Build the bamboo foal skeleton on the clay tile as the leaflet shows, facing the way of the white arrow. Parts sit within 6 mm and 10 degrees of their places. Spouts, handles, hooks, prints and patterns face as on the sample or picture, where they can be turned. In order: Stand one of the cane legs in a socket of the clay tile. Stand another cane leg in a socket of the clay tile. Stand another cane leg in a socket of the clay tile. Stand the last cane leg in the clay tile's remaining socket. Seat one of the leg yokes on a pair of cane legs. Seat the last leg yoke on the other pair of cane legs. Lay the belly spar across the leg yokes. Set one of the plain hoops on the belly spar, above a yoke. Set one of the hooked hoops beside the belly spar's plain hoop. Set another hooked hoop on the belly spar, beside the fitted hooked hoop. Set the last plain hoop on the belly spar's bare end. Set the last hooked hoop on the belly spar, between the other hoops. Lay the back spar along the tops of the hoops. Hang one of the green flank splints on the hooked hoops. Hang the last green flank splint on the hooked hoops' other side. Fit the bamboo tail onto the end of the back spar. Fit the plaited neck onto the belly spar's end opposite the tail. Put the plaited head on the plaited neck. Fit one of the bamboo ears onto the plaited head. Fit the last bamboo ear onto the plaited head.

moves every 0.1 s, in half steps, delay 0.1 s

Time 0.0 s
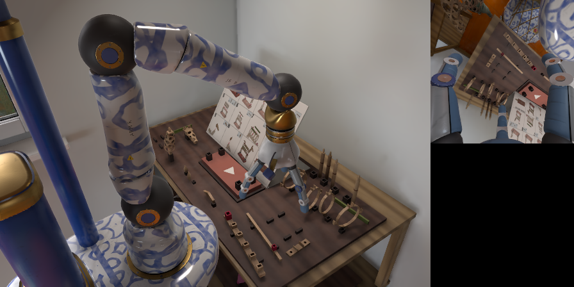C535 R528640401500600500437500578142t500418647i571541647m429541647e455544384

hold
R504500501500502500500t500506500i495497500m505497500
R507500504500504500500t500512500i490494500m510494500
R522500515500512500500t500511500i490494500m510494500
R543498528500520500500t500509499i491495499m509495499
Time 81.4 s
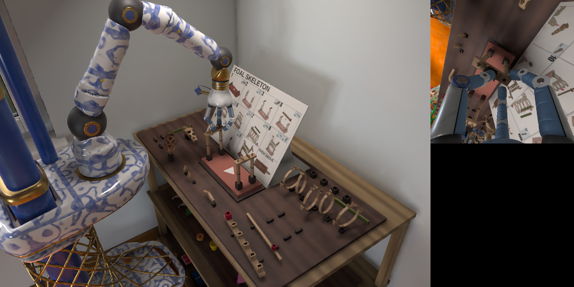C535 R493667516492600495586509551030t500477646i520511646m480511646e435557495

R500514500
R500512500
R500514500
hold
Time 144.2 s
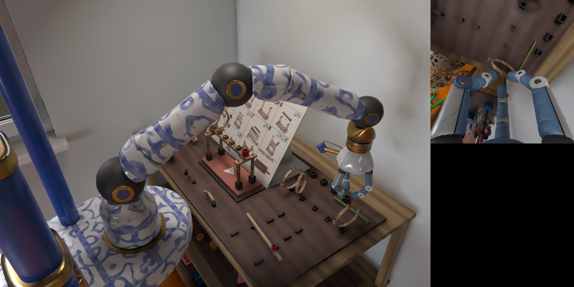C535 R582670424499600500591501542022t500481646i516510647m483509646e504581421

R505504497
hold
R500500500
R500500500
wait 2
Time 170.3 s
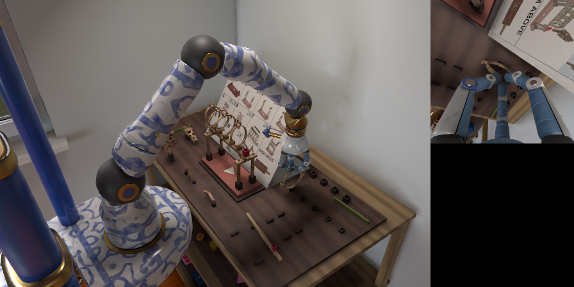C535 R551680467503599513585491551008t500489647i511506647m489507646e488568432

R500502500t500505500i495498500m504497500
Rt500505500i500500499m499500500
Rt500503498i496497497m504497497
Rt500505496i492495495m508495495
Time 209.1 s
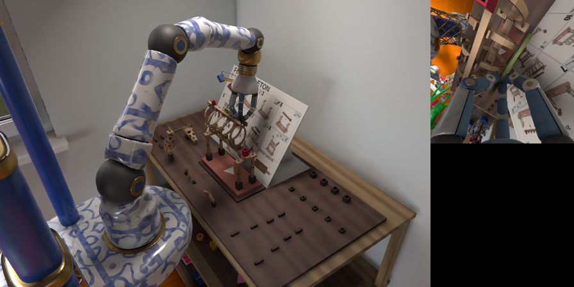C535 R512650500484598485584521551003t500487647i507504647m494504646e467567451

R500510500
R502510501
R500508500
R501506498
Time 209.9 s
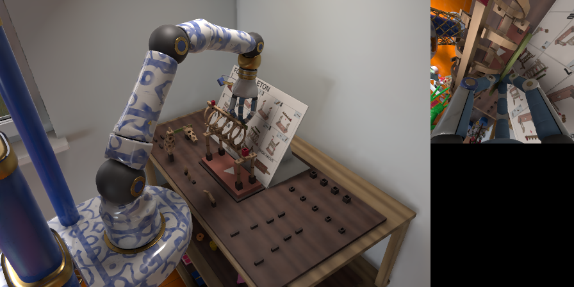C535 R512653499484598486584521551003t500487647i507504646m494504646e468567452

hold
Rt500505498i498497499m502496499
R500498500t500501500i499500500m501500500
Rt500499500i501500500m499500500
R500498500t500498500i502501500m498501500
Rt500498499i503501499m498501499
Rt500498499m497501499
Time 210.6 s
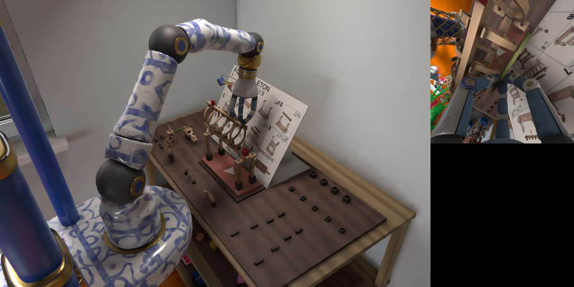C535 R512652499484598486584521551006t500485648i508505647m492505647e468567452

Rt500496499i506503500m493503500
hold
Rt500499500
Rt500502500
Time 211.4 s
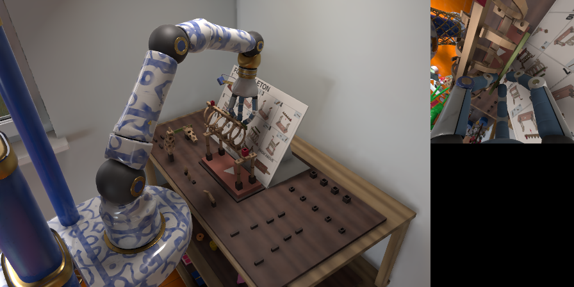C535 R512651500484598486584521551018t500483647i514508647m485509647e468567452

R507436504501498503500
R503422503501492503500
R490426497501482503500
R480436490503474503500t500499500i502501500m499501500
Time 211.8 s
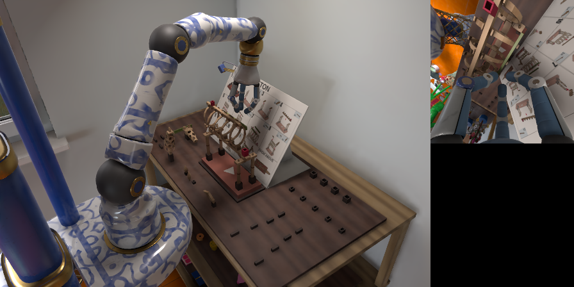C535 R514641501483598486583522552018t500483647i514508647m485509647e468566450

R475456486505468506500t500498500
R475476486506468506500
R483490488505474504500t500499500
R490496493501484503500
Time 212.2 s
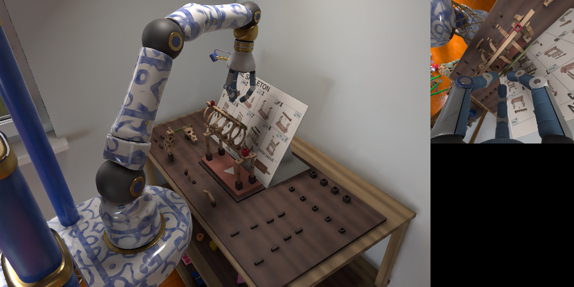C535 R509630498483598486569522570021t500482647i516509647m484509647e465562446

hold
hold
hold
hold
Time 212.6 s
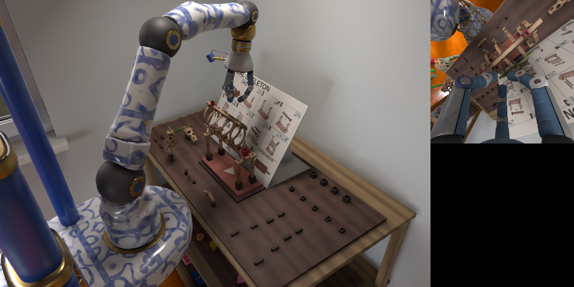C535 R508629497483598485563522574021t500481647i516509647m484509647e464561445

B499505500
B499515500
B498527500
B497534501
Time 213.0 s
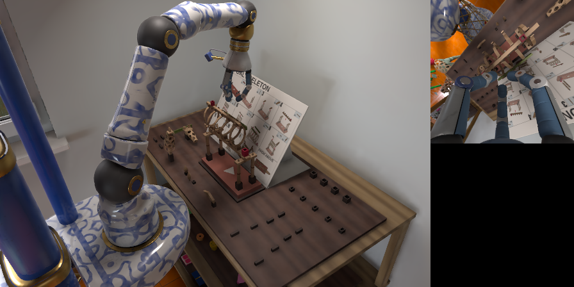C535 R505629500483598485563522574021t500481647i516509647m484509647e463561447

B497535501
B498528500
B499517500
hold
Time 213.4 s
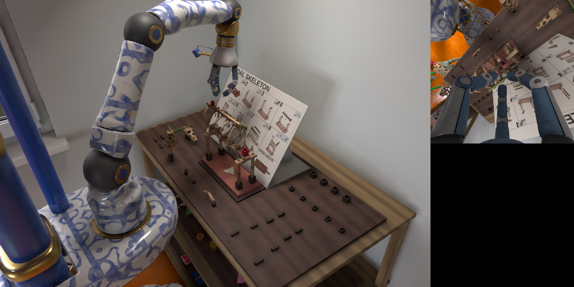C535 R496629510484598485563522574021t500481647i516509647m484509647e453561457

hold
hold
hold
hold
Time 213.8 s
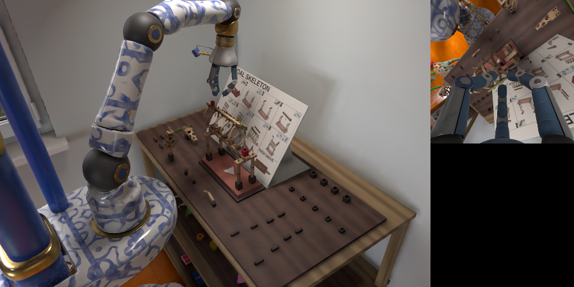C535 R496629510483598485563522574021t500481647i516509647m484509647e452561458

hold
R500500500500504500500
R497500503499510497500
R494500506497520495500
R488498513498530493500
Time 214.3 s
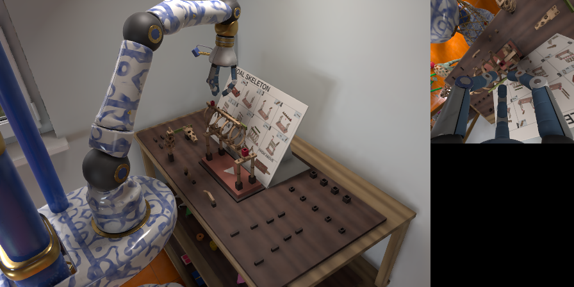C535 R495629511484598485566522572021t500481647i516509647m484509647e452561458

R479498521499534491500
R472500529499536491500
R465500537498536493500
R459500544498536493500
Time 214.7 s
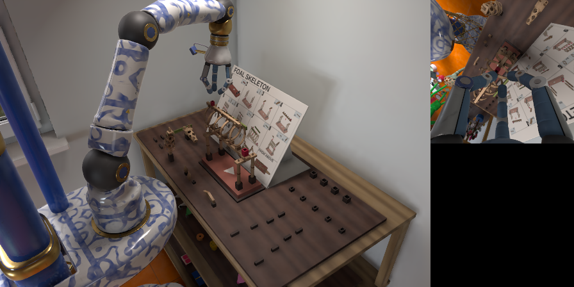C535 R491629515486598488582518554021t500481647i516509647m484509647e449560459

R456500547498536493500
R456500547499538491500
R455500549499538491500
R455500549500536494500
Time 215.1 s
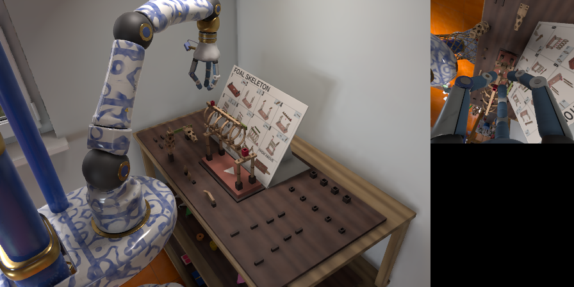C535 R483629525489599489594514530021t500481647i516509647m484509647e445561463

R455506549500536494500
R455516549500538494500
R455536549500538494500
R455556549502536494500
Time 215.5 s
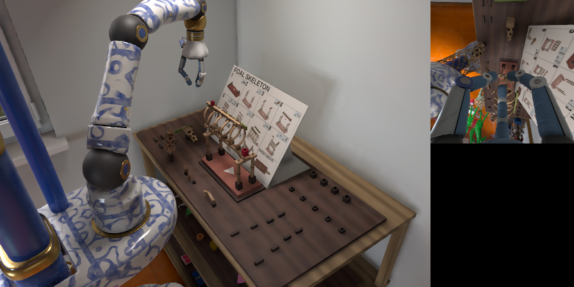C535 R473631535491599491600509503021t500481647i516509647m484509647e440564468

R455572549502536494500
R455584549502538494500
R455590549502538494500
R455592549502538494500
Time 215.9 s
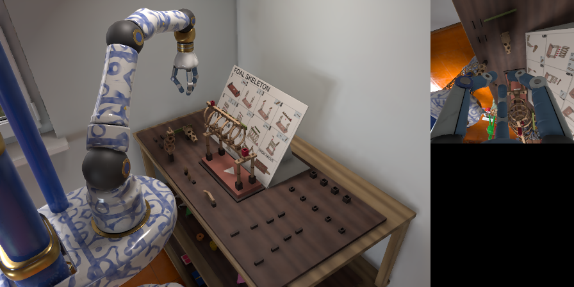C535 R465643544493600493598505480021t500481647i516509647m484509647e435570475

R455590549502536494500
R455590549504536495500
R457590549504536495500
R458590546504538495500
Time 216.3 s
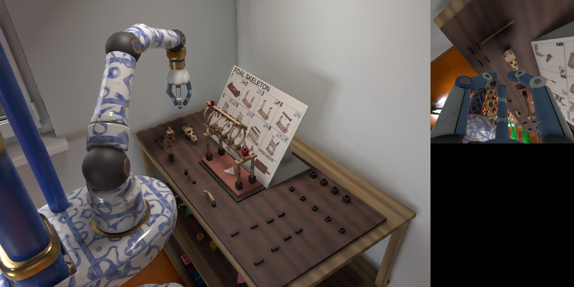C535 R454665556496600495587501451021t500481647i516509647m484509647e430580484

R462590540503538497500
R468588534503536497500
R477576526504536495500
R484560518506534495500
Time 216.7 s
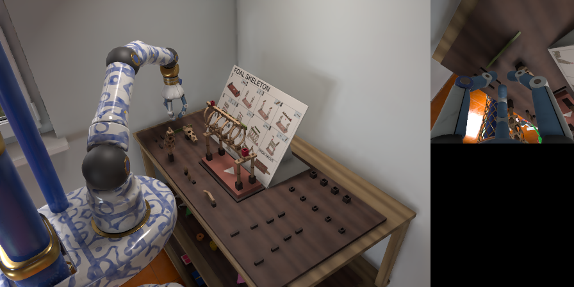C535 R446684564498600497571499429021t500481647i516509647m484509647e426593492

R490536512505526497500
R496518505503514499500
R499506502500506500500
R500500500500502500500
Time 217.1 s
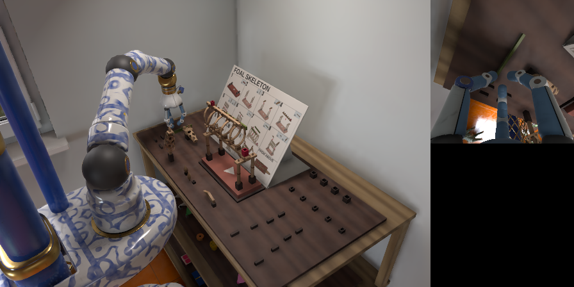C535 R444693567500600500556500417021t500481647i516509647m484509647e423599494

hold
hold
R500500500
hold
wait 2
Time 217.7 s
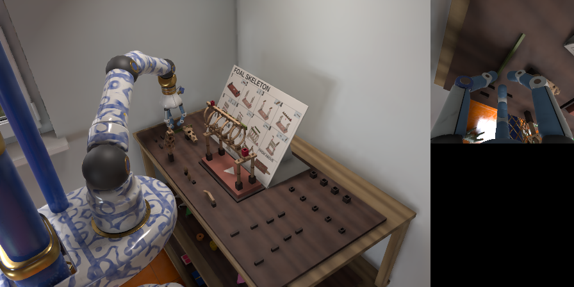C535 R444693567500600500555500417021t500481647i516509647m484509647e423599494

R501510498
R501524498
R503538499502502501500
R502544501t500503500i497499500m503498500
R500536500t500505500i496497500m505497500
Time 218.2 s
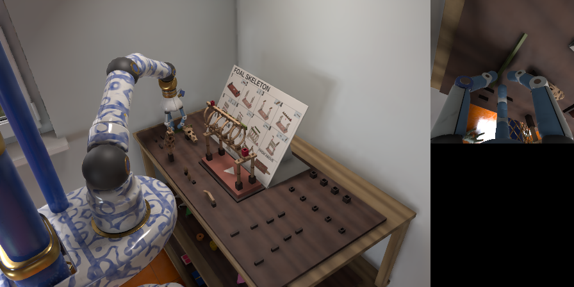C535 R444698567500600500555500416021t500481647i516509647m484509647e423601495

R500522500t500505500i496497500
R500508500t500505500i495497500m505497500
Rt500505500i495498500m505497500
Rt500501500i495497500m505497500
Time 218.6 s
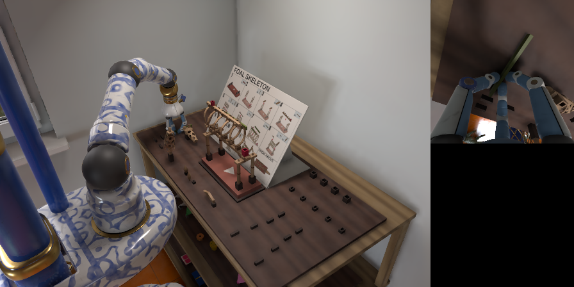C535 R444703567500600500554500416012t500486647i513507647m488507647e423604496

Rt500499499i500500499m506496499
Rm507495498
Rt500506498i496497498m506496497
Rt500510497i491494496m507495495
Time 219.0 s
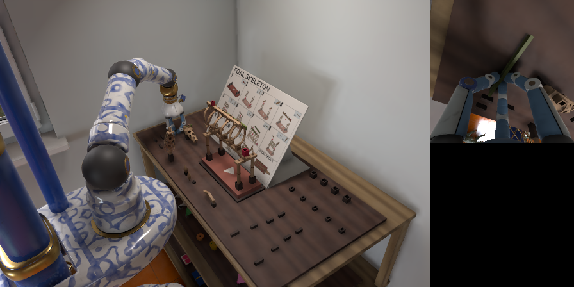C535 R444703567500600500554500416008t500486647i510506647m492505648e423604496

Rt500511496
Ri493494496m506495496
R501498498t500508496
Ri495493496
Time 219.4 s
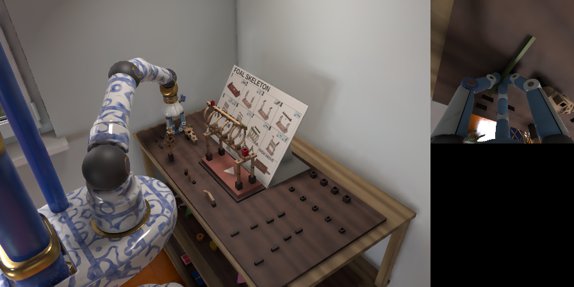C535 R444703567500600500554500416003t500488647i507506646m493505647e423604496

R500498500m505493496
R500498500
hold
hold
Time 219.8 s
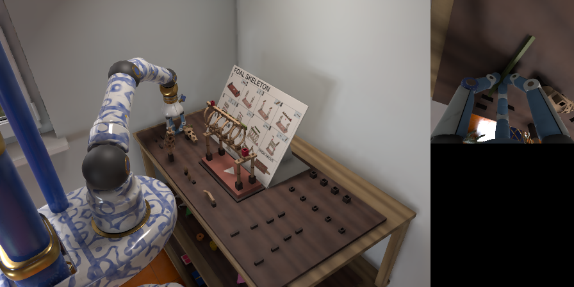C535 R444703567500600500554500416003t500488647i507506646m493505647e423604496

hold
R500494500
R500486500i495492496m504493496
R500464500
R501442498500498500500e490472493
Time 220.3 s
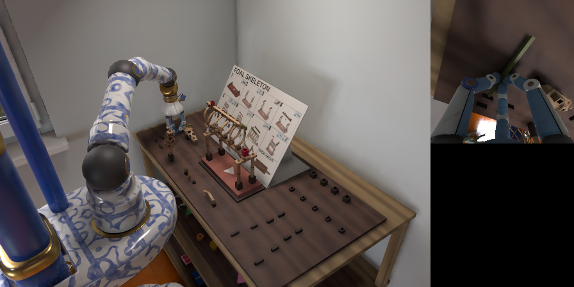C535 R444701567500600500554500416003t500488647i507505646m493505647e423603496

R499420496500490500500e490458484
R497408495500480500500
R499400489499470497500i496492496m503494497
R497400484499464497500
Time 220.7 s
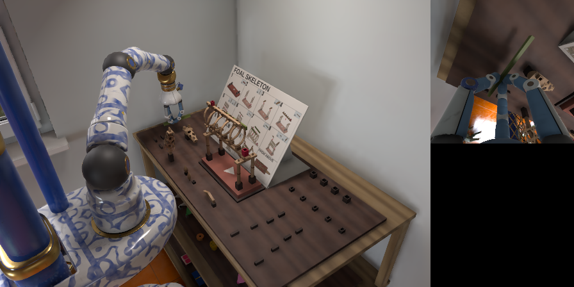C535 R444686566500600501561501420003t500488647i507505646m493504646e422594492

R493400477499462497500
R492398472499462497500
R491400468499462497500
R492402466498460499500
